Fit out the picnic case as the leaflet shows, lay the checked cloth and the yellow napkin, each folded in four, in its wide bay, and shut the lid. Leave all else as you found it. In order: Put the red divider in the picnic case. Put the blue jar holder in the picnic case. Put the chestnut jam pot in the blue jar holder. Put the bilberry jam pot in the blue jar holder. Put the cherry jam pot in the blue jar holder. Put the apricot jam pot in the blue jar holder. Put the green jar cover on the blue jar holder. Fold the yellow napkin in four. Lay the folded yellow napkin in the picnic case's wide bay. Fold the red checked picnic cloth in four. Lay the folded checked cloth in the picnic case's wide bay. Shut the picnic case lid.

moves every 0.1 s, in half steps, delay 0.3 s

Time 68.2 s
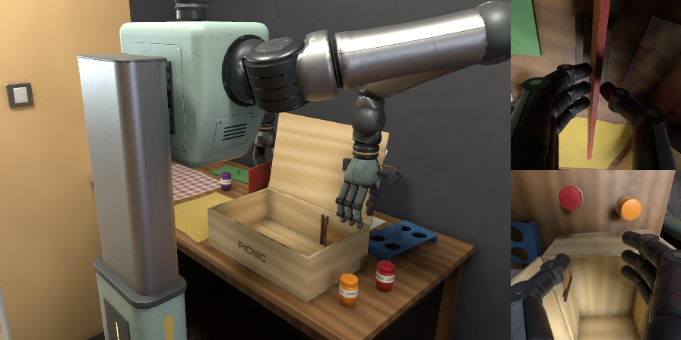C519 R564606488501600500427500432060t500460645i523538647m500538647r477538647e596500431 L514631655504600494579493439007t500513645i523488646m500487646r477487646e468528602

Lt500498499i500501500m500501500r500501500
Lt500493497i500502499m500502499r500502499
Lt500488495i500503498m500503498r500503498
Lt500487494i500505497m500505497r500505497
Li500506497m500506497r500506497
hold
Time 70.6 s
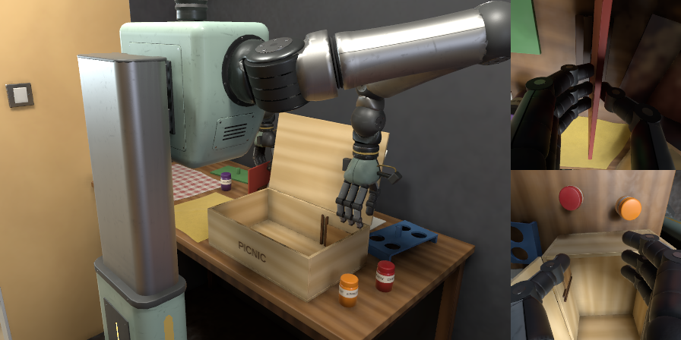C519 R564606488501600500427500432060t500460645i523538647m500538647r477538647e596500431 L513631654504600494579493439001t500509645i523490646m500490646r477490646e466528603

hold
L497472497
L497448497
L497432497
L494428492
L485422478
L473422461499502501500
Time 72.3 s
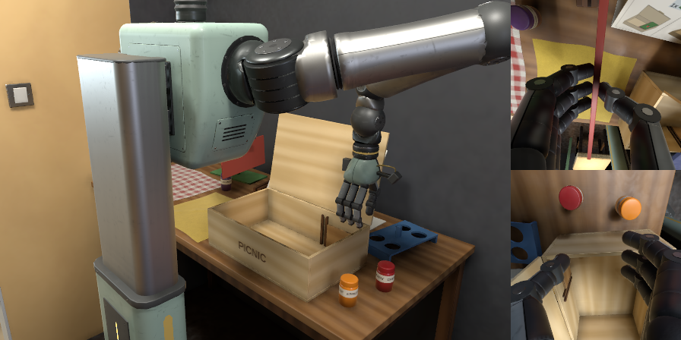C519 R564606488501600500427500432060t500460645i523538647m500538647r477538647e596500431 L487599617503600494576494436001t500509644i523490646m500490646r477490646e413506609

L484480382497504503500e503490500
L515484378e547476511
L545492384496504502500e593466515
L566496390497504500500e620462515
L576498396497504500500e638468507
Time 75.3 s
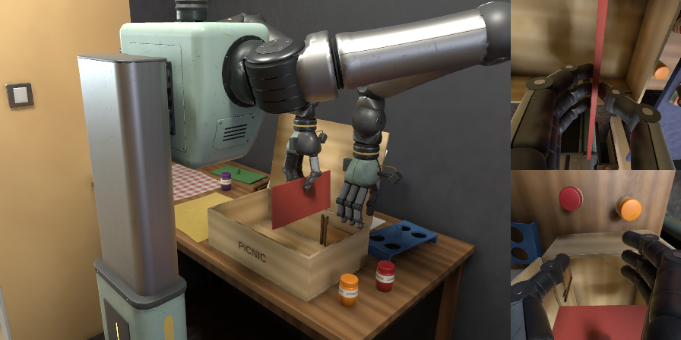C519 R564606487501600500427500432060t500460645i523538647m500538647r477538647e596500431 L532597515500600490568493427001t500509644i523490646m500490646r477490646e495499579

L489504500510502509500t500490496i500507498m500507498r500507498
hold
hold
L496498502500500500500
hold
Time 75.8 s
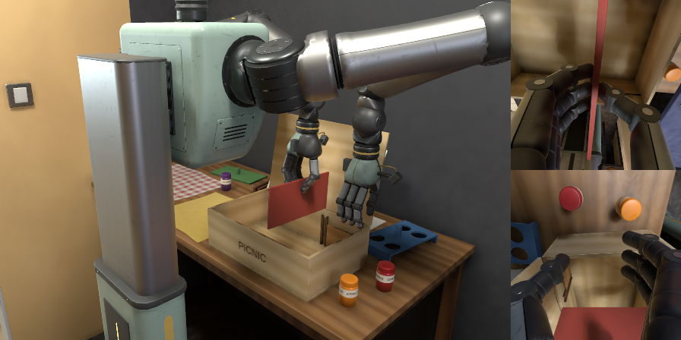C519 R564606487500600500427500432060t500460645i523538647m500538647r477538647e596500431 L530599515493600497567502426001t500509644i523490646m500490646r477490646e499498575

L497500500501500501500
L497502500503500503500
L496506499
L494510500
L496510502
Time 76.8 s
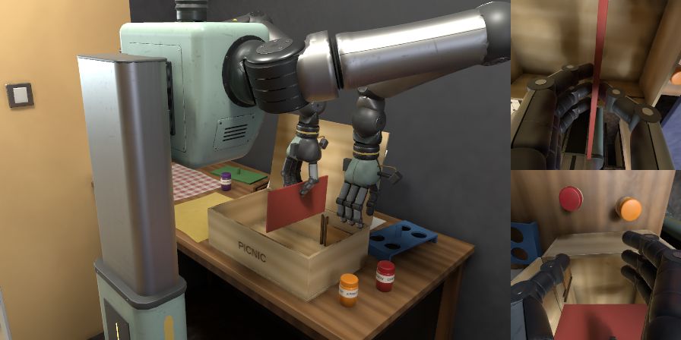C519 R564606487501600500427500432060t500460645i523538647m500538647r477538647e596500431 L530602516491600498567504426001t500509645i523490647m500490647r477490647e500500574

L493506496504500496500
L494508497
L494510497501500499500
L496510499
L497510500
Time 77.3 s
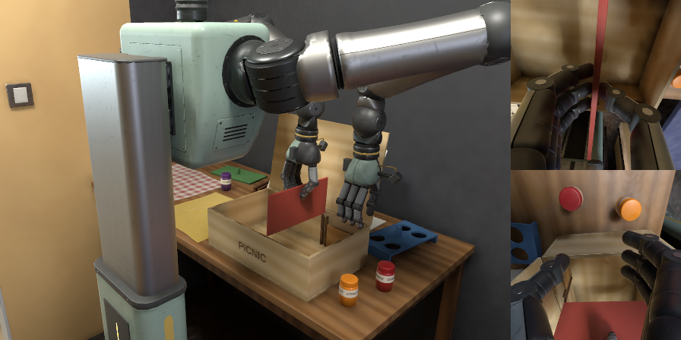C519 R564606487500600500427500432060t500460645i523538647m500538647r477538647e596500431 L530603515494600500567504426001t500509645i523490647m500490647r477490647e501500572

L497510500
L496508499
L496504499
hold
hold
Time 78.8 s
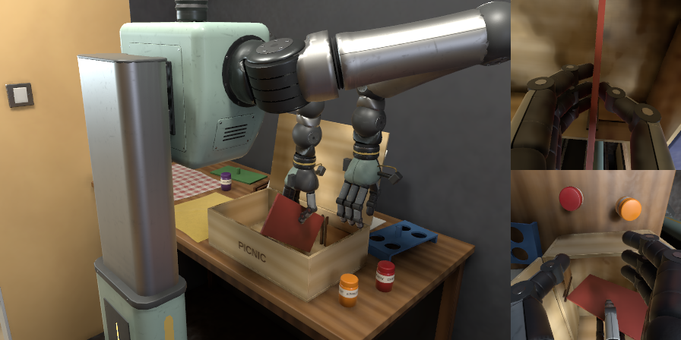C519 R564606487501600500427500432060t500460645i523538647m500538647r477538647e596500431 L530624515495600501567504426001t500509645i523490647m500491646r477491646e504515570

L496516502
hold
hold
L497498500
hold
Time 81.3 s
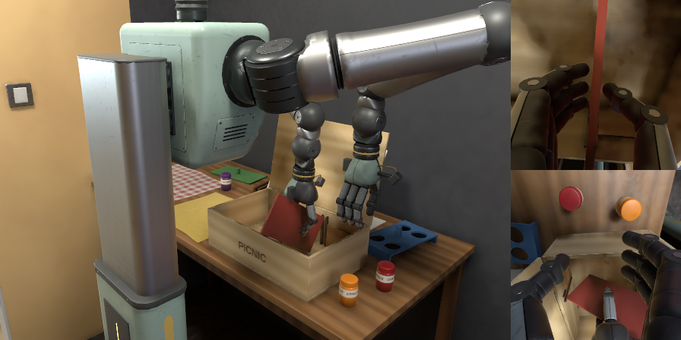C519 R564606487500600500427500432060t500460645i523538647m500538647r477538647e596500431 L530629515495600501567504426022t500520645i523480647m500481647r477481647e505518569

Ri500499500m500499500r500499500
R512498490500510500500t500504500i500496500m500496500r500496500 L497482500
R536500473500524503500t500505500i500495500m500495500r500495500 L497452500r500501500
R562502471500538503500i500495500m500495500r500495500 L492426506500496500500t500503500i500497500m500497500r500497500
R583506484500550503500t500505500i500495500m500495500r500495500 L484410515500490500500t500507500i500493500m500493500r500494500
R591510516499556504500t500505500i500496500m500496500r500496500 L463424537500474500500t500510500i500490500m500490500r500490500
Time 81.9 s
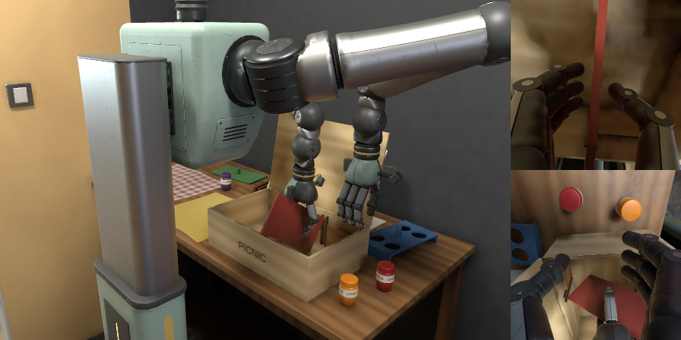C519 R566606486500600500423500436058t500461645i523536647m500536647r477536647e595501425 L530627515495600501567504426027t500524645i523478647m500478647r477478647e504515570

R590514550499558504500t500505499i500497499m500497499r500497499e509504535 L442456563501454499500t500512500i500489500m500488500r500488500
R588516573500558503500t500516496i500491498m500491498r500491498e511500562 L427480582501440499500t500511500i500489500m500489500r500489500
R585516581500554503500t500501500i500499500m500499500r500499500 L422490588500436500500
R584516580500554503500 L420490587501436499500
R584516577500554503500 L421490582501436499500e397492571
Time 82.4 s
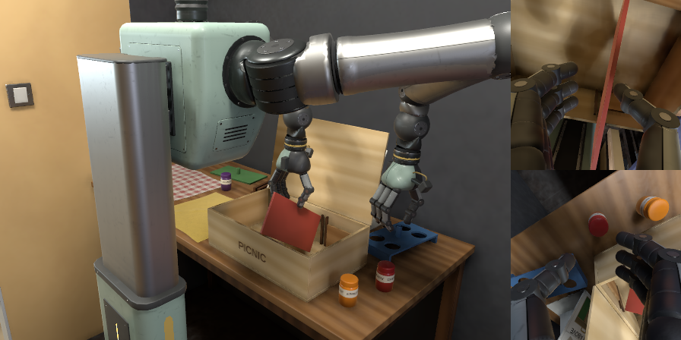C519 R590609490495600501402495480045t500468645i523530647m500530647r477530647e596504426 L521609525496600501584503445048t500533645i523468647m500468647r477468647e491505586

R580518579501556501500t500497501 L421490580501438499500
R573520583501558501500 L420490584501438499500
R552520588500558503500 L419490585501438499500
R526520592500560503500 L420490587501436499500
R497520589500558503500 L421490583501438501500e361500524
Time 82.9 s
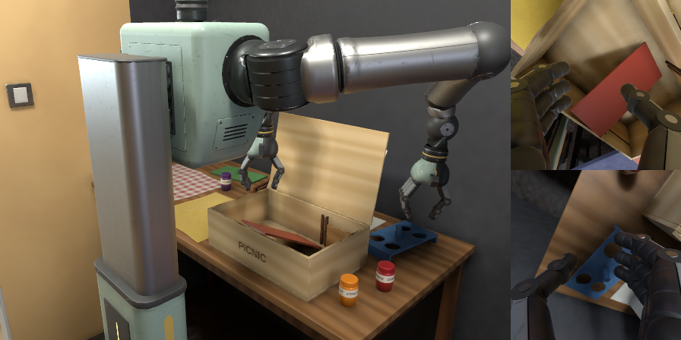C519 R613615512492600504405491531043t500469645i523529647m500529647r477529647e597511448 L500607548498600499600502502059t500539645i523462647m500462647r477463647e460504605

R474520585500556503500 L425490575501442501500e367502511
R462518568501546501500 L437492562503452500500e387506502
R461514551501534501500 L452494549503462500500e414508496
R473508529501522501500 L471496528501476501500e449506496
L489496512500490500500e483502495
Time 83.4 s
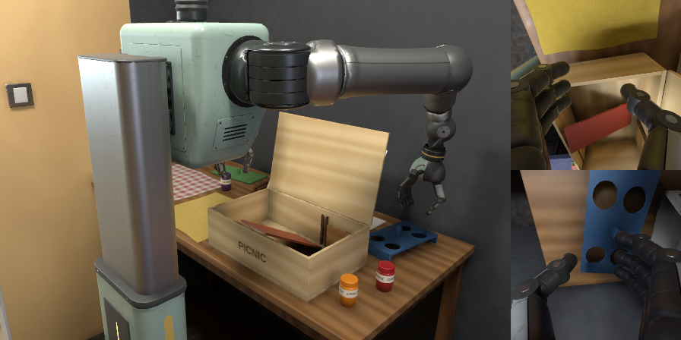C519 R614621538490599509438487578043t500468645i523530647m500530647r477530647e592521469 L479604572500600500580500560059t500539645i523462647m500462647r477463647e423506610

R499500499
hold
L500500497501500501500
hold
hold
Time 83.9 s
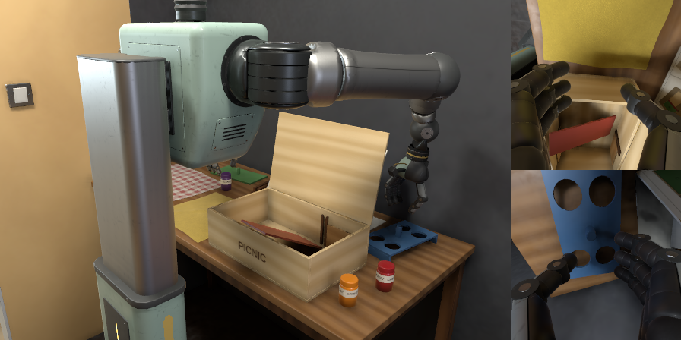C519 R611622542490599510446486583043t500468645i523530647m500530647r477530647e591522471 L475604577500600500573500568059t500539645i523462647m500462647r477463647e415506609

R500496494
hold
hold
L503498494499496501500t500499500i500501500m500501500r500501500
L517506478488480508500t500496500i500504500m500504500r500504500
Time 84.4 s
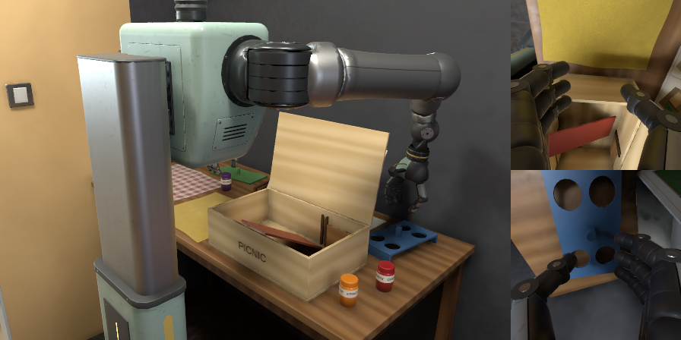C519 R611622542490599510446486583043t500468645i523530647m500530647r477530647e591522470 L475604577500600500573500568059t500539645i523462647m500462647r477463647e416506610

L532514462477462514500t500497500i500502500m500501500r500501500
L542518452472452518500t500493498i500504499m500503499r500503499
L542520449471448520500t500498500i500502500m500502500r500502500
L540520447470448521500t500496500i500502500
L539520449468448520500t500493499i500504500m500505500r500505500
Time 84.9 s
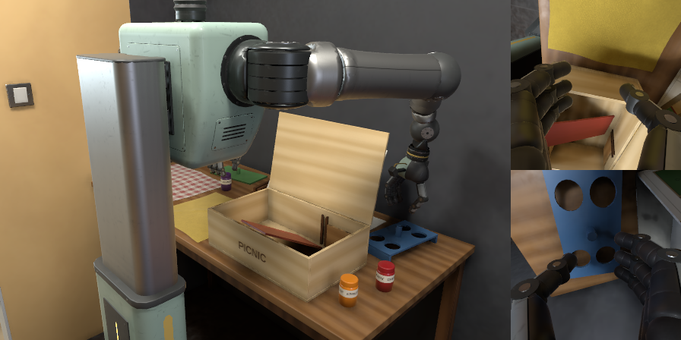C519 R610622542491599510446486583043t500468645i523530647m500530647r477530647e591522470 L480606571493599488558514580055t500537645i523464647m500464647r477464647e426508611

L539520449468448520500t500501500i500501500m500501500r500501500
L538522450468448520500t500502500e523540502
L538522450470448518500e513544501
L538522450470448518500e506552500
L537522448470448518500e496554496
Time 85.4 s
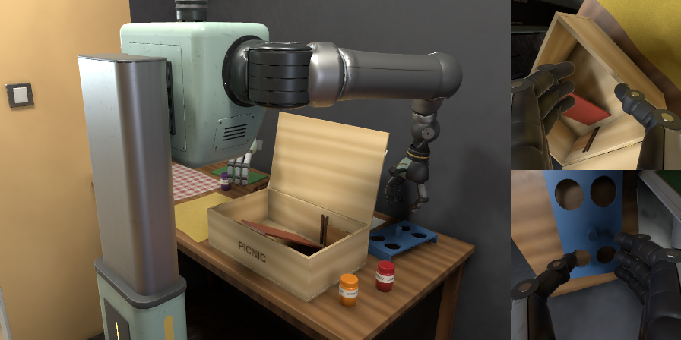C519 R611622542490599510446486583043t500468645i523530647m500530647r477530647e591522470 L491612556488588455509546588046t500532644i523468647m500468647r477468647e436517611

L536522449470446518500e493556496
L536522449471448520500
L535522450471448520500
L532520451471450517500
L527516459477458514500
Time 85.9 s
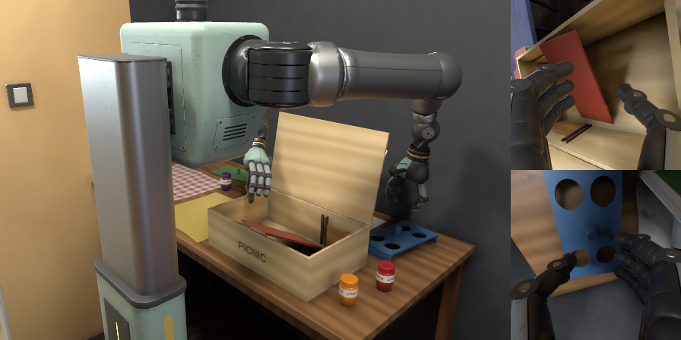C519 R611622542490599510446486583043t500468645i523530647m500530647r477530647e591522470 L504618541504569427455566560049t500534645i523467647m500467647r477467647e435532610

L516510474485474508500
hold
hold
hold
L490516493
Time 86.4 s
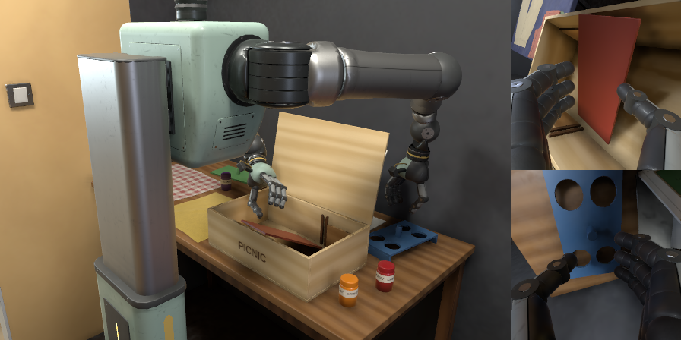C519 R611622542490599510446486583043t500468645i523530647m500530647r477530647e591522470 L510622532520556419433568531050t500534645i523467647m500467647r477467647e430542608

L482536487501502499500
L481542485
L484538488501500499500
L489530485501500499500
L495522482
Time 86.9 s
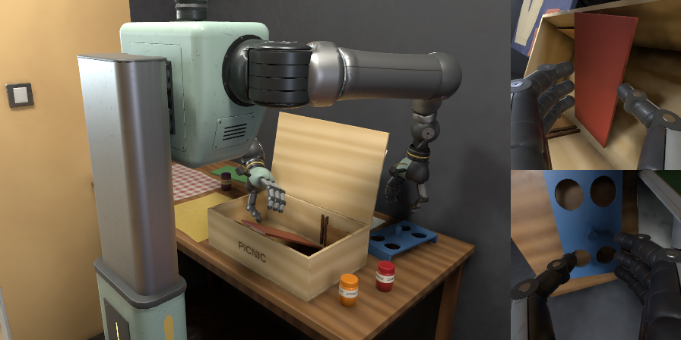C519 R611622542490599510446486583043t500468645i523530647m500530647r477530647e591522470 L508627531520556419434568531050t500534645i523467647m500467647r477467647e430545607

L501514482501500499500
L503512481
L501506487
L500500494
hold
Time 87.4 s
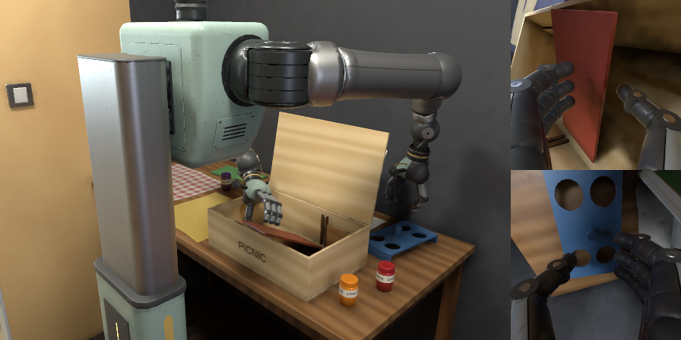C519 R611622542490599510446486583043t500468645i523530647m500530647r477530647e591522470 L507633527520556420435569532050t500534645i523467647m500467647r477467647e432550605

Lt500498500i500502500m500502500r500502500
Lt500495500i500505500m500505500r500505500
hold
Lt500495500i500505500m500505500r500505500
L499500499t500495500i500505500m500505500r500505500
Lt500495500i500505500m500505500r500505500
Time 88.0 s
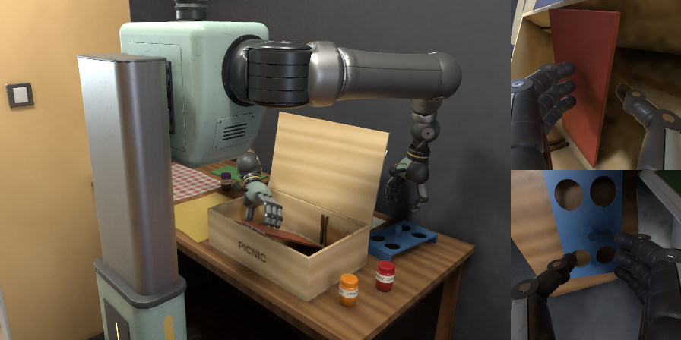C519 R611622542490599510446486583043t500468645i523530647m500530647r477530647e591522470 L507634526520556420435569532043t500532645i523471647m500470647r477471647e432550605

Lt500495500i500505500m500505500r500505500
Lt500495500i500505500m500505500r500505500
Lt500495500i500505500m500505500r500505500
Lt500495500i500505500m500505500r500505500
Lt500495500i500505500m500505500r500505500
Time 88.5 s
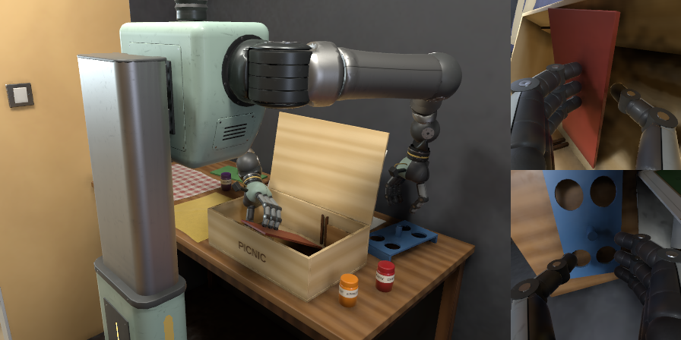C519 R611622542490599510446486583043t500468645i523530647m500530647r477530647e591522470 L507634526521556420435569532029t500525645i523478647m500478647r477478647e432550605

Lt500495500i500505500m500505500r500505500
Lt500495500i500505500m500505500r500502500
Lt500501500i500505500m500502500r500500499
Lt500499499i500501499r500502499
Lt500493498i500503499m500504499r500504499
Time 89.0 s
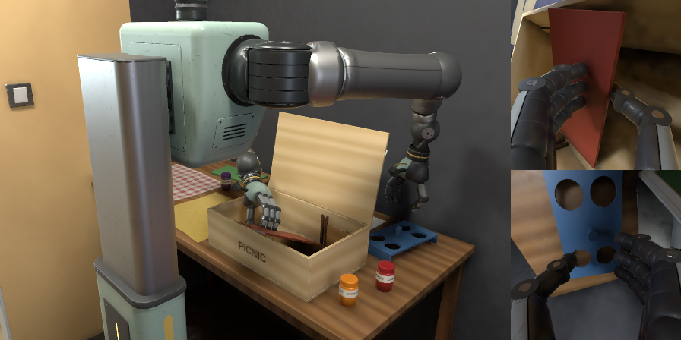C519 R611622542490599510446486583043t500468645i523530647m500530647r477530647e591522470 L507634526521556420435569532019t500520645i523484647m500483647r477482647e432550605

Lt500486495i500506497m500506497r500507498
Lt500485495i500507498m500508497r500508498
Lt500486495
Lt500488495i500509497m500508497
hold
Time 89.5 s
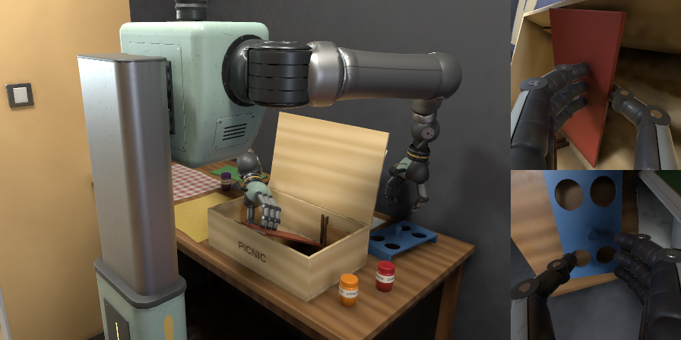C519 R611622542490599510446486583043t500468645i523530647m500530647r477530647e591522470 L507634526521556420435569531015t500517644i523484647m500483646r477483646e431550605

Lr500508497
Lt500490496
L496502496
L496494496
L498486496e509486505
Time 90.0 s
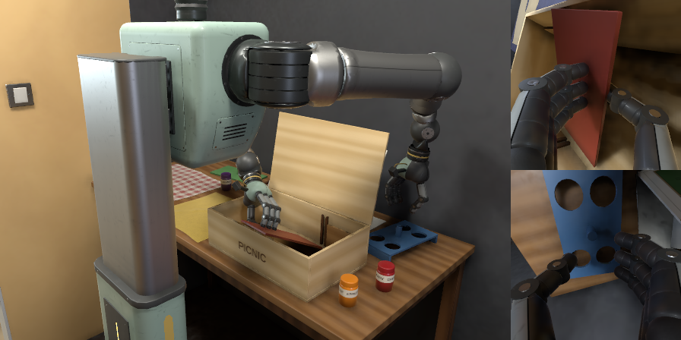C519 R611622542490599510446486583043t500468645i523530647m500530647r477530647e591522470 L507633526521555419435570530013t500515643i523483647m500484646r477484646e431550605

L498480496i500510496r500505499
L497478497
L497478497t500491497i500510497m500506499
L499476499r500503499
L500472497r500503499
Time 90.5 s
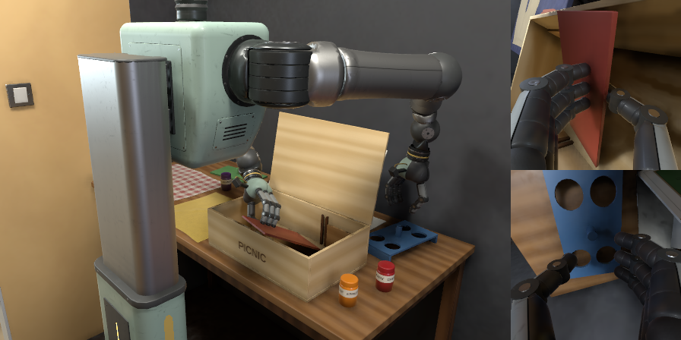C519 R611622542490599510446486583043t500468645i523530647m500530647r477530647e591522470 L507630526521556420435569531008t500513643i523486646m500487645r477488645e431547606

L500468497t500491496i500509497m500506498r500503499
L500462497
L501456499t500492497i500509497r500503500
L500454497
L500454497
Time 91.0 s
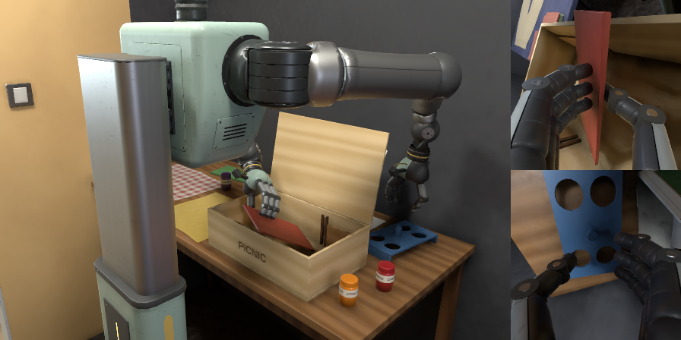C519 R611622542490599510446486583043t500468645i523530647m500530647r477530647e591522470 L507621526521556420435569532003t500510642i523489646m500489645r477490644e429544607

L500448500m500505499r500504499
L500438497r500505498
L500428497499502499500t500493498m500506499r500506498e493468507
L501426496m500506498e493466507
L507428490503500500500t500492497i500507498e505466507
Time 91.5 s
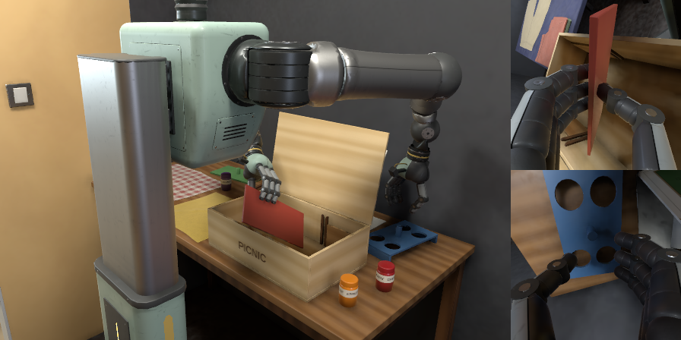C519 R611622542490599510446486583043t500468645i523530647m500530647r477530647e591522470 L507608526520557420435569532001t500509642i523491645m500490646r477490646e426538609

L512436481510500501500
L520456472530504506500
L525478464549506509500
R501500496 L531492458557504509500
L532502453558504507500
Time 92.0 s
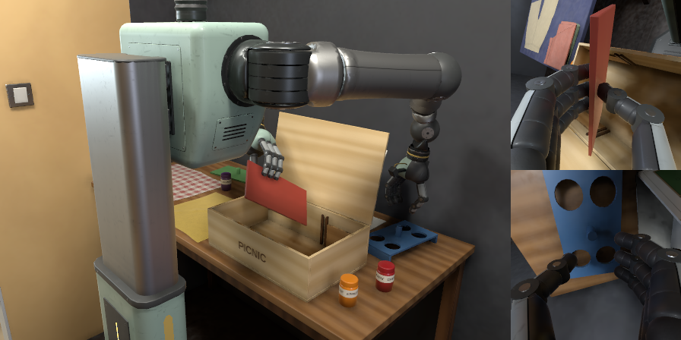C519 R610622542491599510446486583043t500468645i523530647m500530647r477530647e591522470 L509592523518565426434563540001t500509643i523491646m500490646r477490646e431529611

L532504451558504508500e691426431
L531504452557504509500e688422402
L528504455554504509500i500507497m500506498r500507498e669428378
L526504454551504509500e646434360
L517504467537504504500
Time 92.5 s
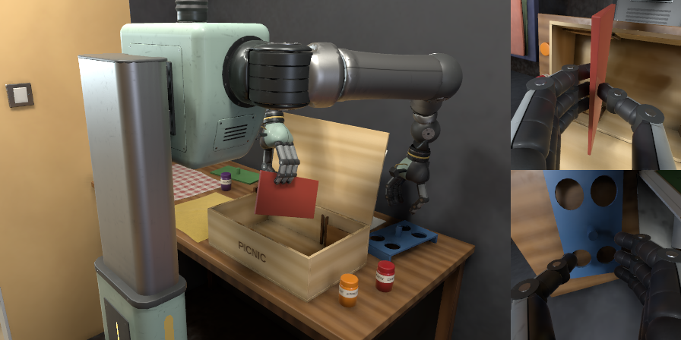C519 R611622542490599510446486583043t500468645i523530647m500530647r477530647e591522470 L518593512509595470432528568001t500510643i523491646m500490646r477490646e478511597

L504500487516502501500
hold
hold
hold
L498500496
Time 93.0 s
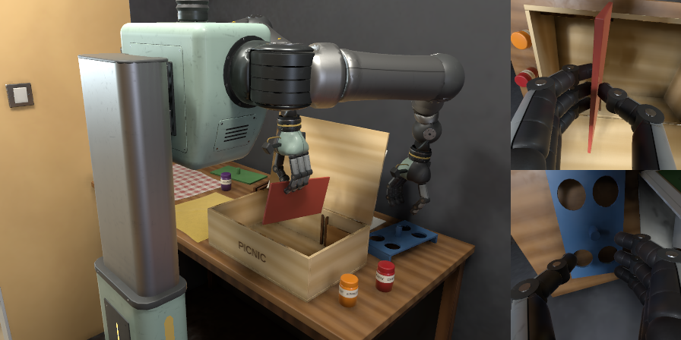C519 R611622541490599510446486583043t500468645i523530647m500530647r477530647e591522470 L522594506504600496433506574001t500510643i523491646m500491646r477491646e499501576

L498502496501500496500e499496501
L496514504501500482500e489482509
L493522510499500472500e485488516
L493520510501500479500e493502510
L496514504501500490500t500491497r500507497e500508503
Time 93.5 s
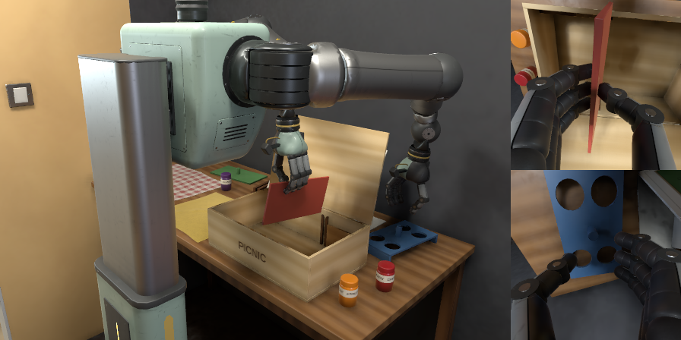C519 R611622541490599510446486583043t500468645i523530647m500530647r477530647e591522470 L522596507510599496433510574001t500510643i523491646m500491646r477491646e498500576

hold
L499500499
L499498499
Lt500490496i500507498m500507497r500508496
L497498500501498501500
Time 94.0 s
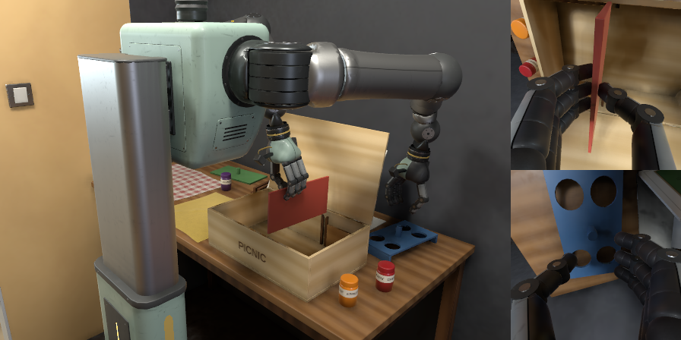C519 R611622542490599510446486583043t500468645i523530647m500530647r477530647e591522470 L522600508520598496435516574001t500510644i523491646m500491646r477491646e498500577

L496500502503496503500
L497500500506496503500
hold
L497498500501500501500
hold
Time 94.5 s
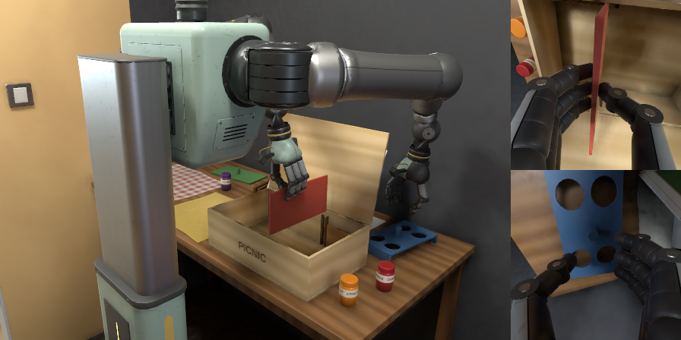C519 R611622542490599510446486583043t500468645i523530647m500530647r477530647e591522470 L522600508518598499433513573001t500510644i523491646m500491646r477491646e499500575

hold
hold
hold
L494502497501502499500
L492504500501504499500
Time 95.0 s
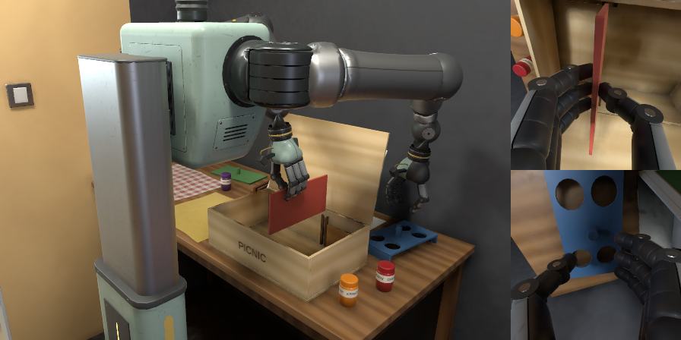C519 R611622542490599510446486583043t500468645i523530647m500530647r477530647e591522470 L522600508517599499433512573001t500510644i523491646m500491646r477491646e499500574

L492506500501504499500
L492508500503502497500
L493510499
L496510499
L497510497
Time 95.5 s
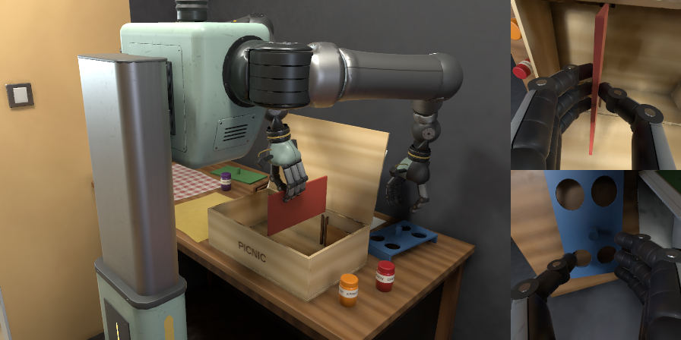C519 R611622542490599510446486583043t500468645i523530647m500530647r477530647e591522470 L521602508518598500434512575001t500510644i523491646m500491646r477491646e500501573

L496510499
L497510500
L497510500
L497510500
L497506500
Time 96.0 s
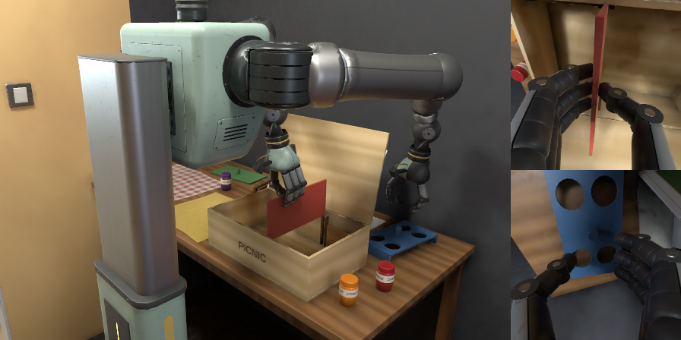C519 R611622542490599510446486583043t500468645i523530647m500530647r477530647e591522470 L521605508519598501434512575001t500510644i523491646m500491646r477492646e501503573

hold
hold
hold
L497516500i500508497m500506498
L496534502
L496542502
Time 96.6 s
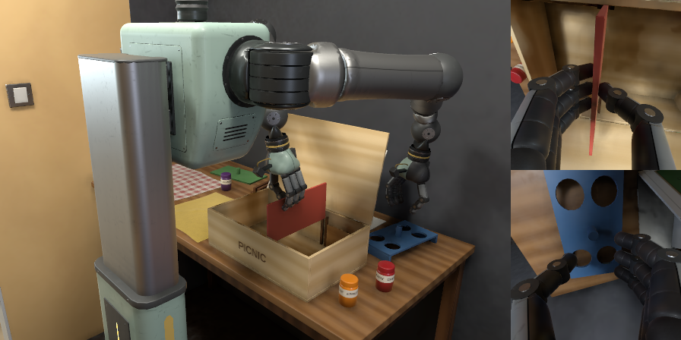C519 R611622542490599510446486583043t500468645i523530647m500530647r477530647e591522470 L521607508519598500434512575001t500510644i523491646m500491646r477491646e502504573

L497542500
L497542500501500499500e507526493
L494540500e507524493
L494538500
L496538502
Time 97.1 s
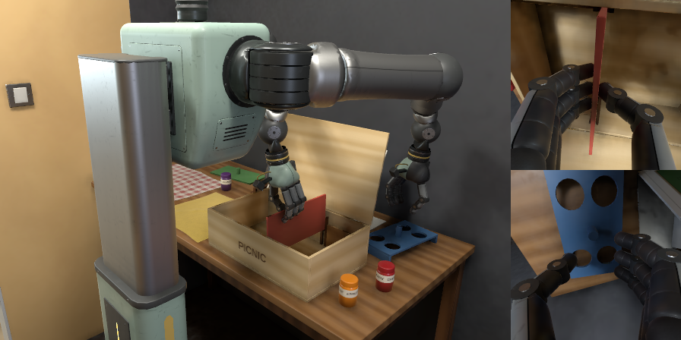C519 R611622542490599510446486583043t500468645i523530647m500530647r477530647e591522470 L521618508519598501434512575001t500510644i523491646m500491646r477492646e503513572

L494530503
L493520505
L493516505
L494516503
L494510503501500501500
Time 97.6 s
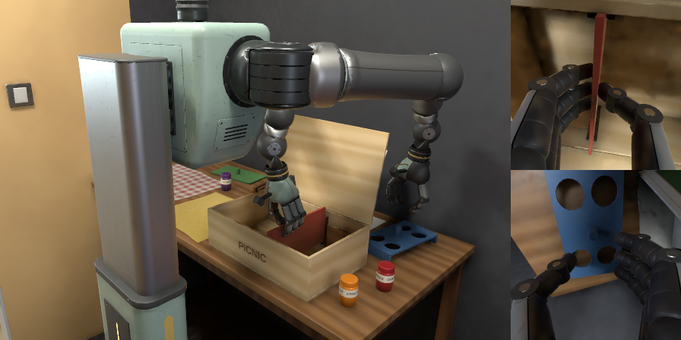C519 R611622542490599510446486583043t500468645i523530647m500530647r477530647e591522470 L521626508519598501434512574001t500510644i523491647m500491646r477491646e504519571

hold
hold
L497498500500500500500
Lt500491496i500509496m500507497
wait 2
L497498500
